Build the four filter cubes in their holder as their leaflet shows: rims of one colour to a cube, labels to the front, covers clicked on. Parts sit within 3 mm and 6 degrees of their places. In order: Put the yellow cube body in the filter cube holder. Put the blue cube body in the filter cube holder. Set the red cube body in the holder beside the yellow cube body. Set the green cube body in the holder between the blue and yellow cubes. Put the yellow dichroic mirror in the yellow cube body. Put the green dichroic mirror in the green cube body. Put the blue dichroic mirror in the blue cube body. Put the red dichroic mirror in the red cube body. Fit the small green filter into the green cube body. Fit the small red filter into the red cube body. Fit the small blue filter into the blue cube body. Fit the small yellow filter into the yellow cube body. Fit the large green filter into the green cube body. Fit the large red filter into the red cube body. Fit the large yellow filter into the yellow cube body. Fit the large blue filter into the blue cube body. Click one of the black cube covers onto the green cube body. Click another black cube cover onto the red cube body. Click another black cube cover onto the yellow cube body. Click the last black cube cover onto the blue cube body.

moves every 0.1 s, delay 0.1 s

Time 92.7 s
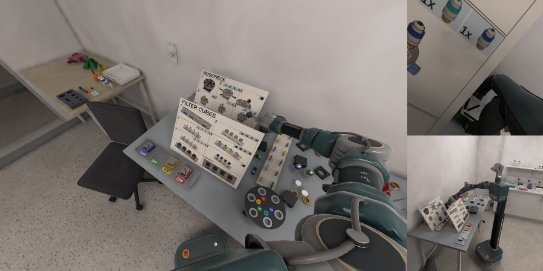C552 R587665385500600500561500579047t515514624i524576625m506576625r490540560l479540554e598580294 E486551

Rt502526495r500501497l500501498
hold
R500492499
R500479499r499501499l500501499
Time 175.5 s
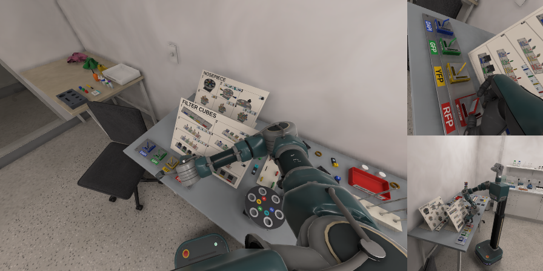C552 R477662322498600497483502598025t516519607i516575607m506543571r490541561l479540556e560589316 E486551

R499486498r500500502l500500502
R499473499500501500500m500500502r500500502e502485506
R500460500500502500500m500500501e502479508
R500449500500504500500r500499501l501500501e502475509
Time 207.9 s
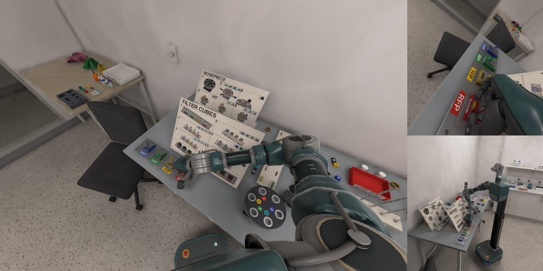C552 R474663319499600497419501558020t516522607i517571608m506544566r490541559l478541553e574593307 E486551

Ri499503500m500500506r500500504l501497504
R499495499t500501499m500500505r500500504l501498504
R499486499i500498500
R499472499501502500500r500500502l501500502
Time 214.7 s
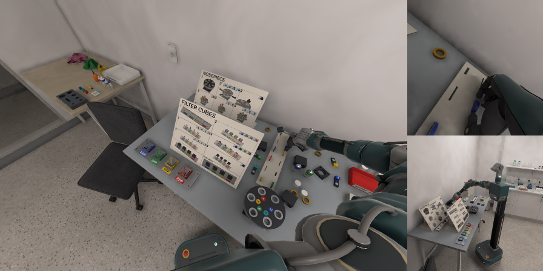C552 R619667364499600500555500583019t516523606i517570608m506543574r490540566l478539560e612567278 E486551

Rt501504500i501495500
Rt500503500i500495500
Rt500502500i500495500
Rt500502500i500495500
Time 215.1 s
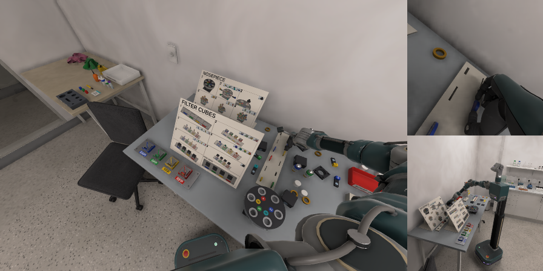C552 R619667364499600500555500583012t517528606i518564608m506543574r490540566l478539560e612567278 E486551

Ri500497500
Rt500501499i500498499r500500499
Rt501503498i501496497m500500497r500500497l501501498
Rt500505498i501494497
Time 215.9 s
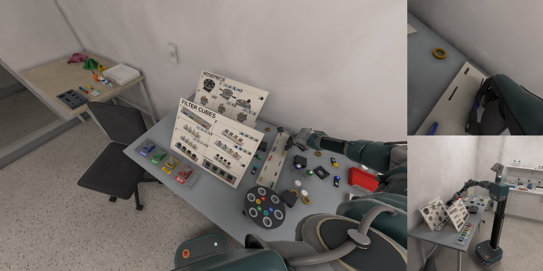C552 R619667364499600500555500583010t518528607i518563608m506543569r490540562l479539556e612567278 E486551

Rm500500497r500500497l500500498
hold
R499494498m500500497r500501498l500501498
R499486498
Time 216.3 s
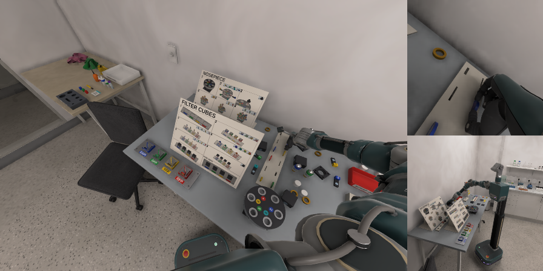C552 R619667364499600500555500583010t518529607i518563608m506543566r490540559l479540553e612567278 E486551

R500472499500499500500
R499459499500497500500m500501498r500501499l500501499
R499448499500494500500
R497442499500492500500
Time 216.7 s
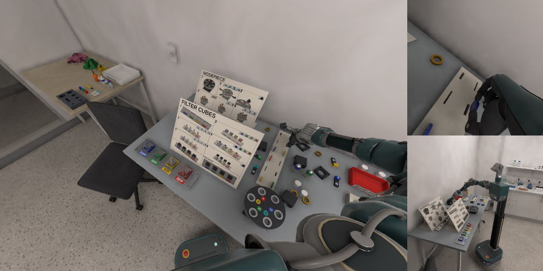C552 R619655364499600500553500585010t518529607i518564609m507544563r490541557l478541552e616560272 E486551

R497440499500492500500m500501500r499501499l500501499
R496439499500492500500
R494439499500491500500
R492439499500491500500
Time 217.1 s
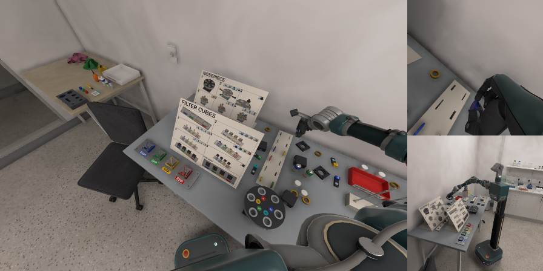C552 R618631364499600501543500590011t518529607i518564609m506545563r490542556l478542551e619554263 E486551

R489439498500491501500
R487440498499491501500
R482441498499491500500e502500495
R477444499500492500500e500503500
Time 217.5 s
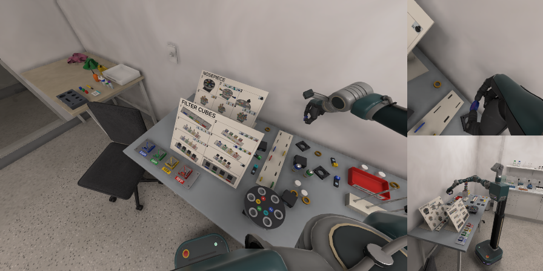C551 R614607364499600500531500595011t518529607i518564609m506545563r490542556l478542551e620551259 E486551

R468450498500492500500
R458460497500492500500
R448473497500491500500
R442486497500491500500
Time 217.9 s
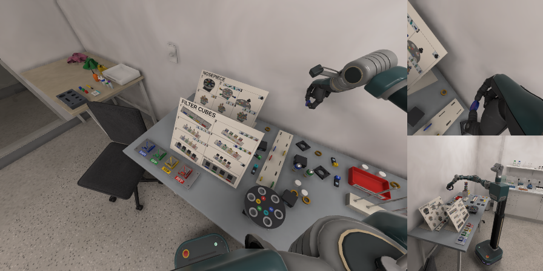C551 R600589363500600500520500598011t518529607i518564609m506545563r490542556l478542551e619552261 E486551

R440496497499491500500
R438500497499491500500
R438500497500491501500
R438499496500492501500
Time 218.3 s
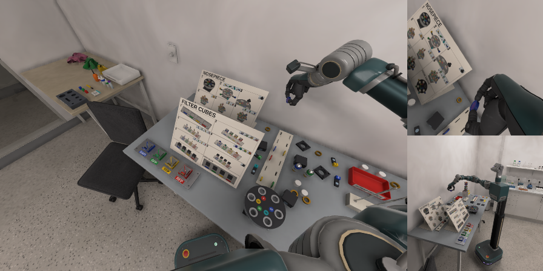C552 R577587362500600500508500600011t518529607i518564609m506545563r490542556l478542551e617554270 E486551

R439499496500492500500e490504528
R438499497500491500500e487503531
R438499497500491500500e484501533
R438499496500491501500e480503534
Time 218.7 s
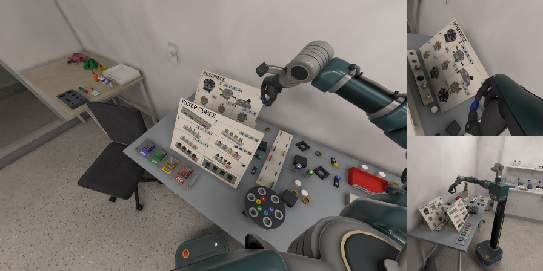C552 R553587361500600500496500600011t518529607i518564609m506545563r490542556l478542551e611555283 E486551

R438498496500491501500
R438499496500491500500
R438499496500492500500
R438499496500492500500
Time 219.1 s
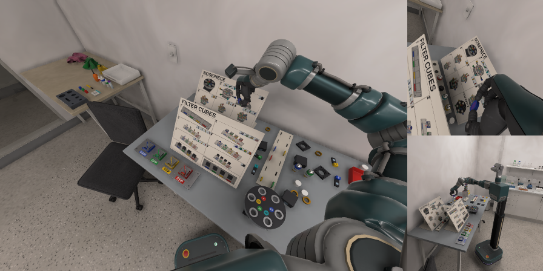C552 R528587360500600499484500599011t518529607i518564609m506545563r490542556l478542551e600557298 E486551

R438499496501491500500
R439500496501491500500
R439500495500491500500e460500530
R439499495500491500500e458498528
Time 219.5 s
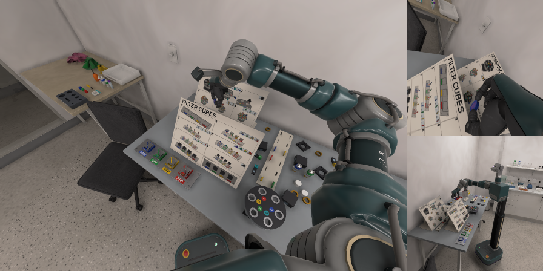C552 R504587359500600500472500596011t518529607i518564609m506545563r490542556l478542551e585558311 E486551

R438499496500491500500e455499526
R438499496500492501500e454500523
R438499496501492501500
R439499495501491500500
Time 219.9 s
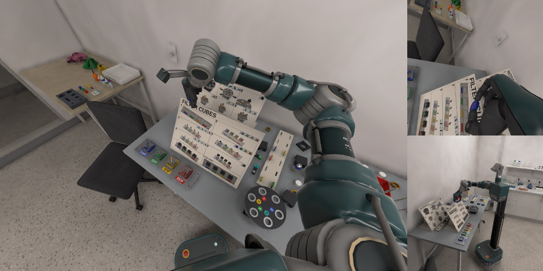C552 R480587358500600499461501592011t518529607i518564609m506545563r490542556l478542551e566557321 E486551

R439499495501491500500t499505497r500501500
R439499496500491500500
R439500496500492501500e448496508
R439500496501492501500
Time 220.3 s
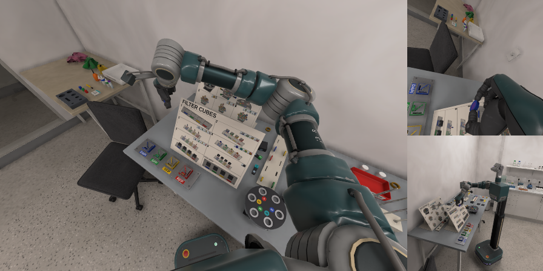C552 R456586357500600499450501587011t517529607i518564609m506545563r490543556l478542551e546557326 E486551

R441504495501492500500
R443512495501491500500
R451527496500491500500
R461542497500491501500
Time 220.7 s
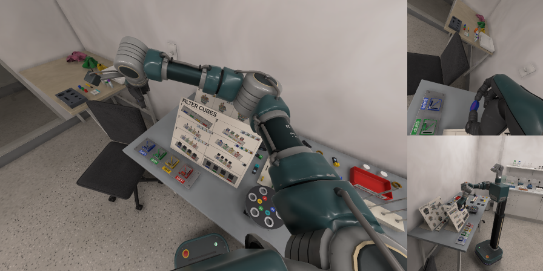C552 R433588356500600500440501580011t517529607i518564609m506545563r490543556l478542551e527557325 E486551

R471551498501492501500e479525494
R479557498501492501500e487528493
R485558498501491501500e491529493
R490562498500491500500e493533492
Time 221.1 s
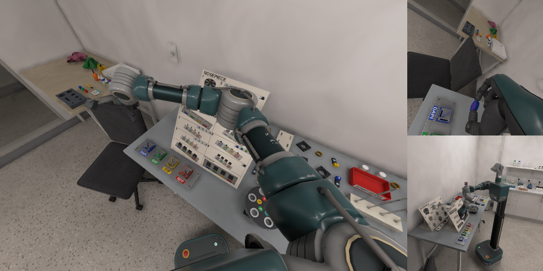C552 R422610356500600500431500573011t517529607i518564609m506545563r490543556l478542551e520569323 E486551

R492561498500491500500e493532491
R494561498501491500500e493530490
R496560498501492501500e493528490
R498558499501492501500
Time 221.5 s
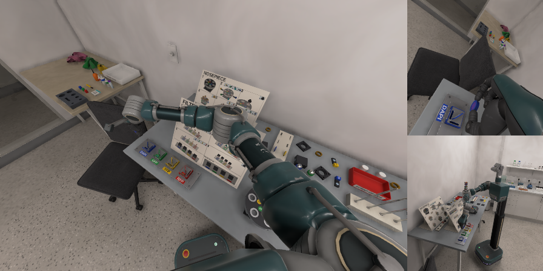C552 R419634356501600500422501563011t517529607i518564609m506545563r490543556l478542551e517580319 E486551

R499552499500493500500
R499542498500494500500
R499528498500496500500
R500513498
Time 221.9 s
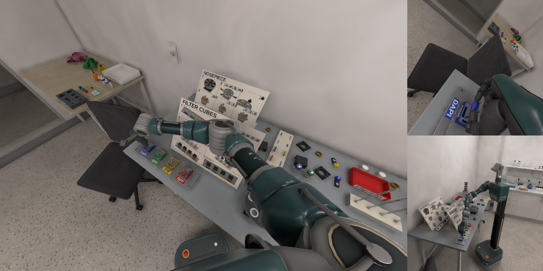C552 R418654356500600500417500556011t517529607i518564609m506545563r490543556l478542551e514589315 E486551

hold
R501499499
hold
hold
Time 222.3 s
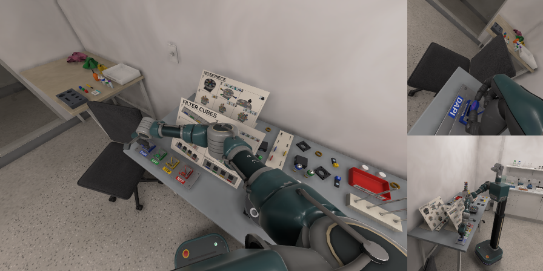C552 R418655356500600500417500555011t517529607i518564609m506545563r490543556l478542551e514589315 E486551

hold
R500501500500501500500
R501503502500502500500
R501505502500502500500
R501506502500502500500
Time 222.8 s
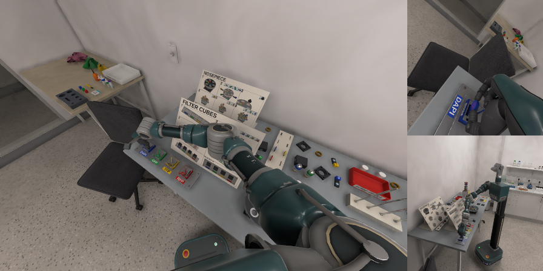C552 R418657357500600500418500557011t517529607i518564609m506545563r490543556l478542551e513589314 E486551

R501507500
R501508499
R500507499
R500505499
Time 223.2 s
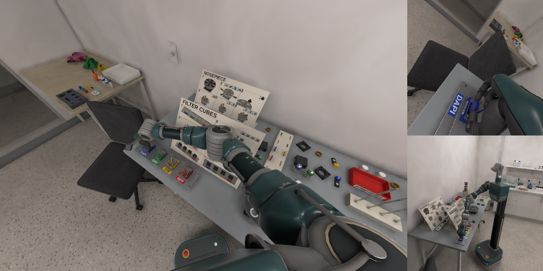C552 R419660357500600499418500558011t517529607i518564609m506545563r490543556l478542551e513591313 E486551

R499503499
R500502498
R500502498
hold
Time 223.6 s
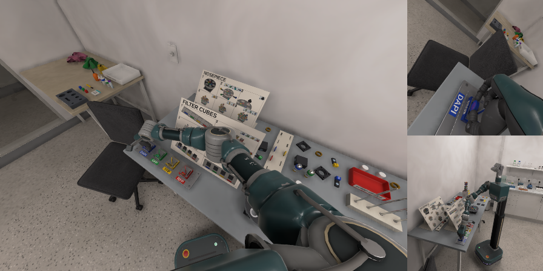C552 R419661357500600499418500558011t517529607i518564609m506545563r490543556l478542551e512591313 E486551

R500501499
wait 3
R500501498
R500503498
R500505498
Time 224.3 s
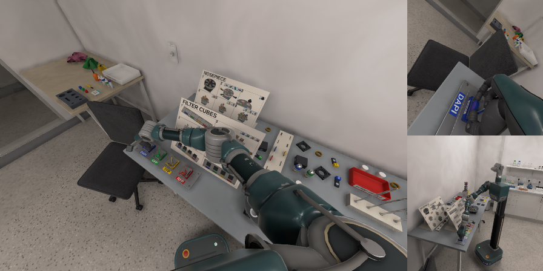C552 R419662357500600499418500558011t517529607i518564609m506545563r490543556l478542551e512592312 E486551

R500504499
hold
hold
hold
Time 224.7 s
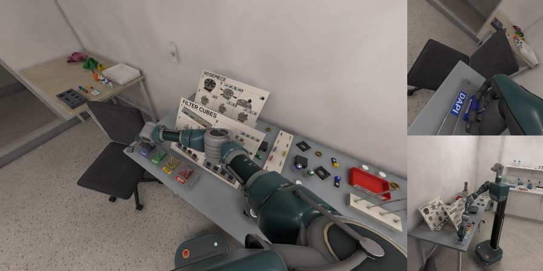C552 R419663357500600499418500558011t517529607i518564609m506545563r490543556l478542551e511592312 E486551

hold
R500500498t499504498i501493497
Rt500501499i501498499
Rt500499500i500501500
Rt500498500
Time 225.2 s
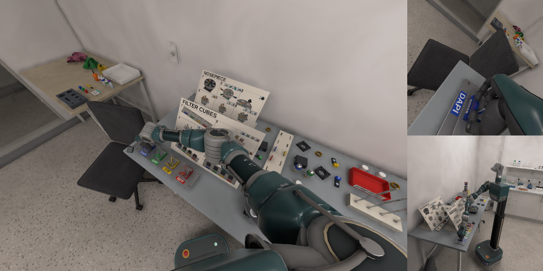C552 R419663357500600499418500558011t517529607i518564609m506545563r490543556l478542551e511593312 E486551

Rt500497500i499502500
Rt500497500i500503500
Rt499495500i499507500m500499502r500499501l500499501
Rt500497500m500499505r500498504l500500503
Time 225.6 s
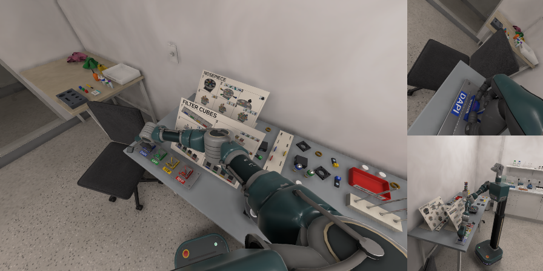C552 R419663357500600499418500558016t517525607i517566609m506545563r490543556l478542551e511593312 E486551

Ri499504499m500498507r500499503l500499504
Ri500502499m500499507r500499506l501498506
R500498499m500500506r500499505
R500491499r500499505l500500502
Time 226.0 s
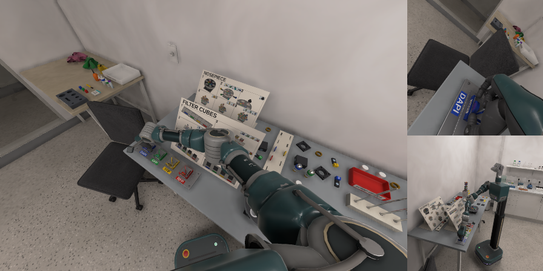C552 R419663357500600499418500558020t517523607i517572608m506543571r490541562l478540557e511593312 E486551

R500481499i500499500r500500502l500500502
R501467499501503500500r500500502e507484511
R500457499501505499500e508479512
R501448499501507499500l501499501e507474514
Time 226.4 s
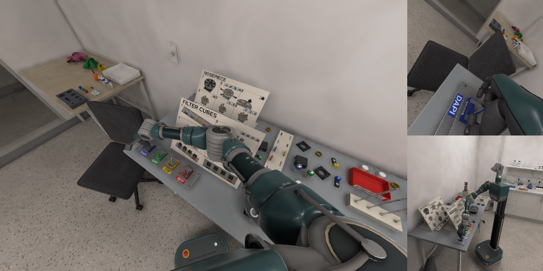C552 R419654357500600500420500559020t517523607i517571607m506544574r490540566l478540559e515587315 E486551

R501444498500508499500
R502441498501509499500m500500501
R503441498501509499500
R505441498501509499500
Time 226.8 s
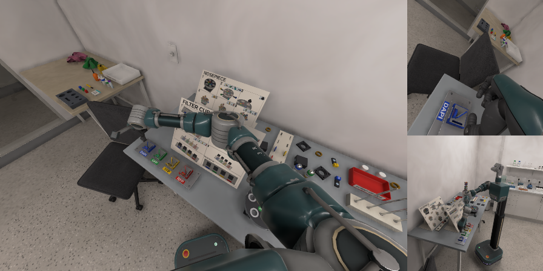C552 R419632357501600501427500568020t517523607i517571607m506544574r490540566l479539560e517577320 E486551

R507441498500508499500e503470508
R508442497500508499500e503468507
R510442496500508499500e503468506
R515444496501509499500e507471505
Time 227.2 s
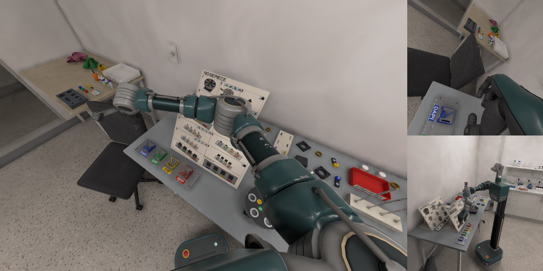C552 R423609357502600502435500576020t517523607i517571607m506544575r490540566l479539560e519565323 E486551

R520446495501509499500e509471505
R528451494501509498500
R536458492500508498500
R545472491500508499500
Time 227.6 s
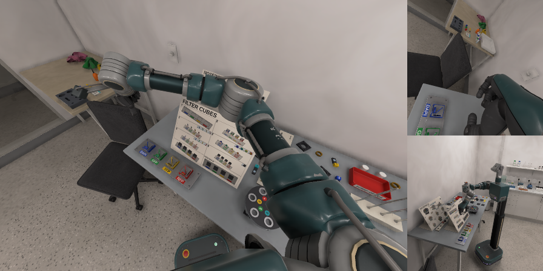C552 R432588355504600503445500584020t517523607i517571607m506544575r490540566l479539560e526554325 E486551

R553487489500508499500
R557497489500509498500
R557500489500509498500e547501499
R556501488500509498500e548500496
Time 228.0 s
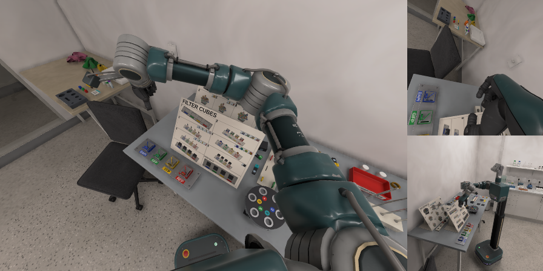C552 R453582351505600503456500590020t517523607i517571607m506544575r490540566l479539560e544553326 E486551

R556501488500508498500e548500494
R554501488500508498500e546502491
R551500490500508499500e544501489
R542501491499506499500
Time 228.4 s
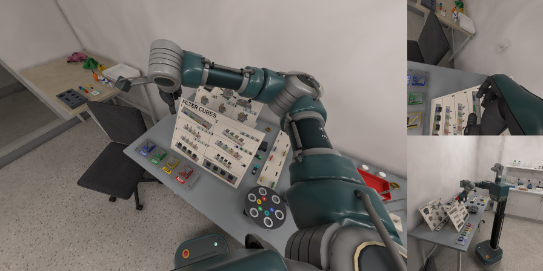C552 R475583347507600503466499594020t517523607i517571607m506544575r490540566l479539560e562554322 E486551

R532501493499505499500
R517501495
R505500497500501499500
hold
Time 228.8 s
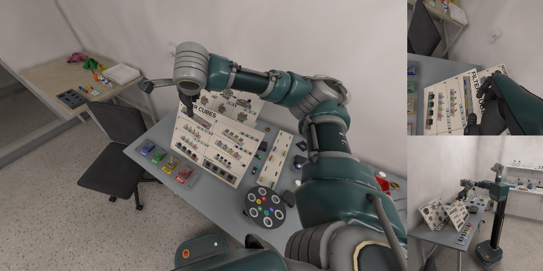C552 R486583345508600502472500596020t517523607i517571607m506544575r490540566l479539560e569554320 E486551

hold
hold
B499501495
B497504481
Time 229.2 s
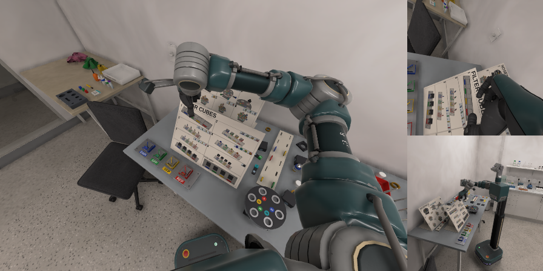C552 R486583345508600502472500596020t517523607i517571607m506544575r490540566l479539560e570554320 E486551

B495509462
B493513446
B492514440
B492513445
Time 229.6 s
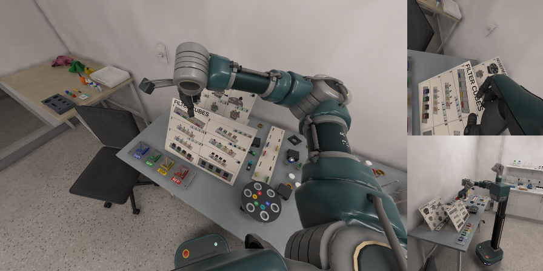C552 R486583344508600502472500596020t517523607i517571607m506544575r490540566l479539560e571554317 E486551

B494509459
B497504480
hold
hold
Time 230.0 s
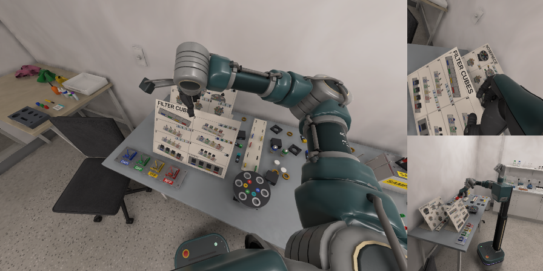C551 R486583345508600502472500596020t517523607i517571607m506544575r490540566l479539560e569554321 E486551

hold
hold
hold
hold
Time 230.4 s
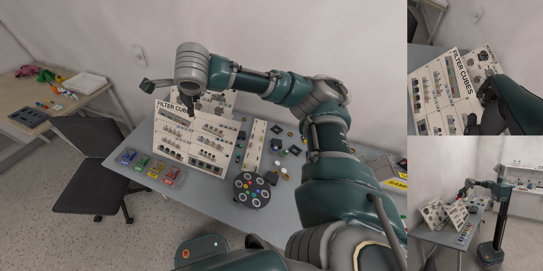C552 R486583345508600502472500596020t517523607i517571607m506544575r490540566l479539560e569554320 E486551

hold
hold
R511500503500502500500
R524499507500504499500
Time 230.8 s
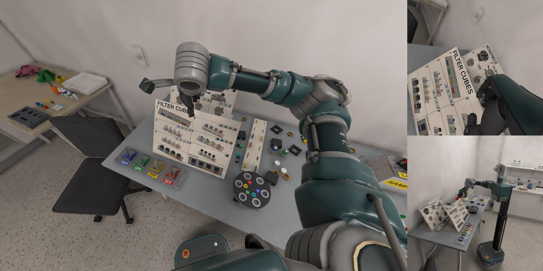C552 R487583345508600502472500596020t517523607i517571607m506544575r490540566l479539560e571554319 E486551

R540499513500506499500
R548499515501507499500
R553500517501508499500
R555500515500509499500e538500474
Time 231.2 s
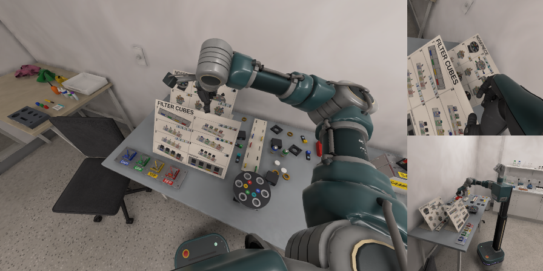C552 R505583351509600502482500598020t517523607i517571607m506544575r490540566l479539560e584555312 E486551

R556500508500509498500e540497470
R557499498500509498500
R555498486501509498500
R553500476500509499500
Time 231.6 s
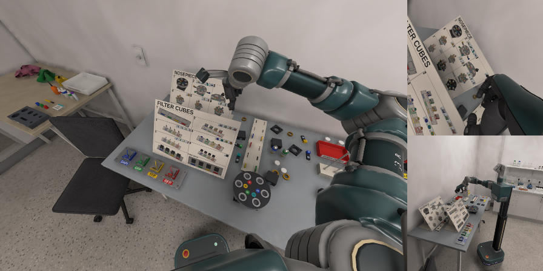C552 R528583352511599501494500600020t517523607i517571607m506544575r490540566l479539560e599554299 E486551

R547507469500509499500
R542517467500509498500
R533531471500509498500
R526543476500509498500
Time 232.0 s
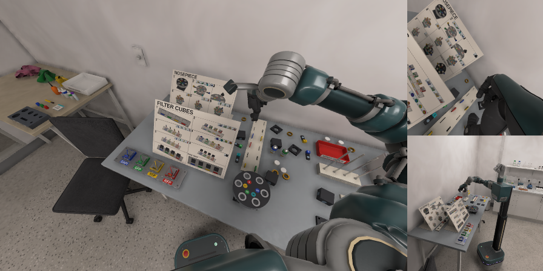C551 R545589340513599500507500600020t517523607i517571607m506544575r490540566l479539560e611555282 E486551

R518552483500509498500
R514556487499509498500
R509558490499509499500
R507559492500508499500
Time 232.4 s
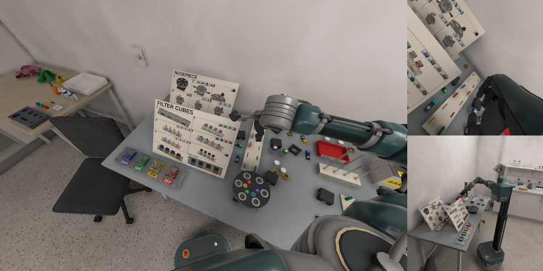C551 R552611335515599497519500598020t517523607i517571607m506544575r490540566l479539560e614558276 E486551

R504559493501508499500
R503559494500508498500e493514512
R502557496500509499500
R501553498500508499500
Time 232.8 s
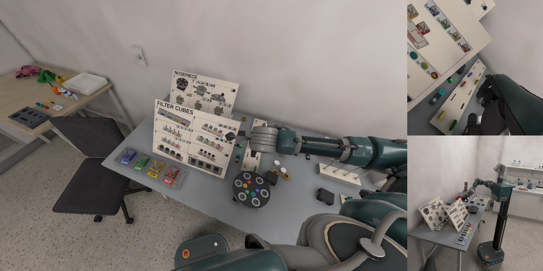C551 R554635333516599495530500595020t517523607i517571607m506544575r490540566l479539560e612564281 E486551

R500546497500507499500
R499535498500505499500
R499519498
R499506499
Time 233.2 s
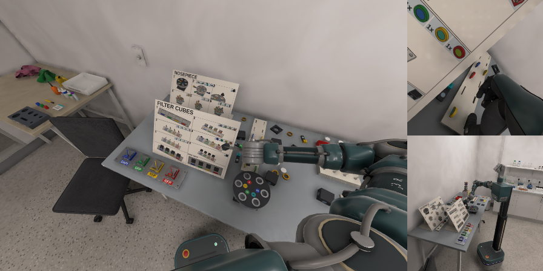C552 R554650332516598493537500593020t517523607i517571607m506544575r490540566l479539560e608571285 E486551

hold
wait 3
R499499500
hold
hold
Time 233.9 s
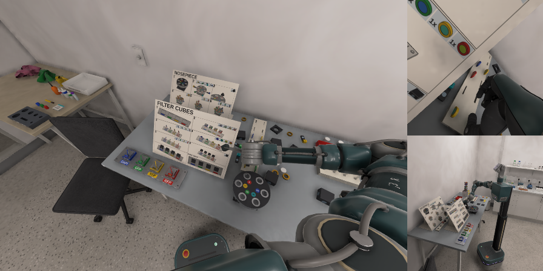C552 R554650333516598493537500593020t517523607i517571607m506544575r490540566l479539560e608571285 E486551

hold
R498504498499500498500
R497510497498500496500
R496515496498500495500
R497517497498500495500
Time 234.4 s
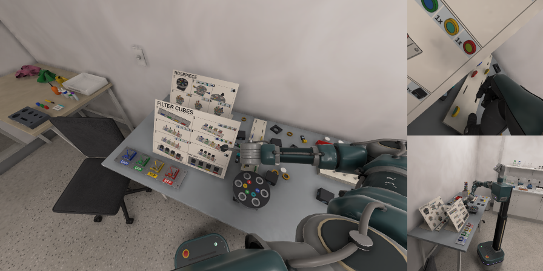C552 R553652332519598492537501593020t517523607i517571607m506544575r490540566l479539560e606574287 E486551

R498516497
R499513498499500498500
R499507498500500499500
hold
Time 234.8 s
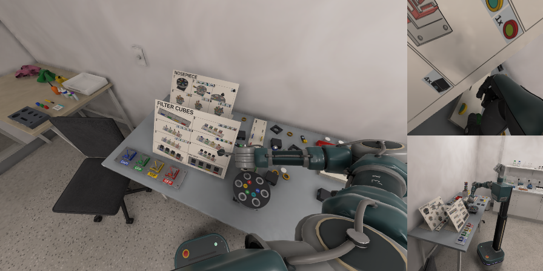C552 R553658332523597490537501593020t517523607i517571607m506544575r490540566l479539560e604577289 E486551

hold
hold
R499506498e499499502
R499512497
R499516497
